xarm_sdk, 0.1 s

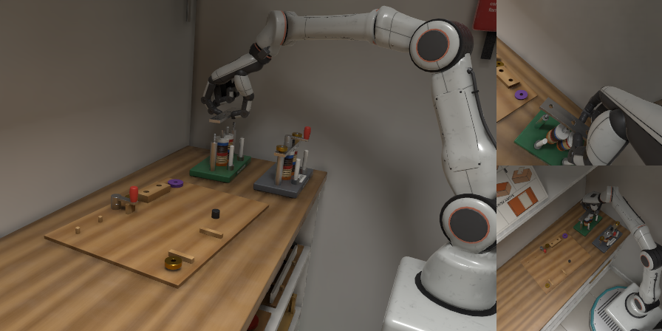R 725 -132 1018, 0 -7 -100, 99 17 -1, 12, tips 24 43 154, 25 88 156, 9 64 89, -15 60 79, -31 60 72. Base. Camera 168 930 1276, 39 -87 -31, -90 -43 9
arm.set_servo_cartesian([724.9, -132.4, 1017.9, -179.3, 3.7, 99.7])
arm.set_gripper_position(72)
arm.move_thumb(24.0, 43.2, 153.9)
arm.move_index(24.9, 87.9, 155.7)
arm.move_middle(9.3, 64.2, 88.9)
arm.move_ring(-14.7, 60.4, 79.4)
arm.move_little(-31.5, 59.7, 72.1)
base.move(0.0, 0.0, 0.0)

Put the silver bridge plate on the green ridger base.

arm.set_servo_cartesian([731.6, -141.7, 1012.2, -179.7, 4.0, 99.5])
arm.set_gripper_position(0)
arm.move_thumb(25.8, 59.7, 147.3)
arm.move_index(27.6, 72.0, 148.3)
arm.move_middle(9.3, 64.2, 88.8)
arm.move_ring(-15.0, 60.8, 78.9)
arm.move_little(-30.5, 58.9, 71.9)
base.move(0.0, 0.1, 0.0)
